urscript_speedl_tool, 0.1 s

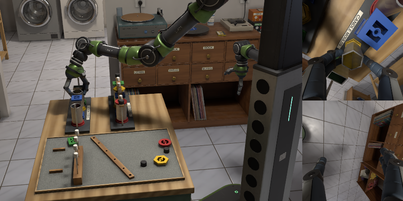R 463 897 2071, -20 86 47, -34 -51 79, 126, tips 0 -75 146, 12 74 147, -12 74 147. L -367 790 1716, 2 100 1, -80 2 -60, 41, tips 0 29 144, 12 -29 146, -12 -29 146. Base. Camera 1717, -1 44 90, 100 1 0

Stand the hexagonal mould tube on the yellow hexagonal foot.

speedl(in_tool([0.000, 0.000, 0.000, 0.00, 0.00, 0.00]), a=5) # right
rq_move(0) # right
set_thumb([0.000, 0.000, 0.000]) # right
set_index([0.000, 0.000, 0.000]) # right
set_middle([0.000, 0.000, 0.000]) # right
speedl(in_tool([-0.003, 0.002, 0.007, 0.00, 0.00, 0.00]), a=5) # left
rq_move(202) # left
set_thumb([0.000, 0.000, 0.000]) # left
set_index([0.000, 0.000, 0.000]) # left
set_middle([0.000, 0.000, 0.000]) # left
set_base([0.000, 0.000, 0.00])
